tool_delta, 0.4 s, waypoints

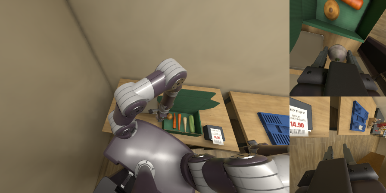R 631 631 30, 65 75 14, 73 -66 15, 34. L 115 745 257, -7 100 -3, -1 -3 -100, 61. Base. Camera 887, 0 86 51, 100 0 0

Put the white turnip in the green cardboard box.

R500500500500500500500 L598538498503508515494 B500500500
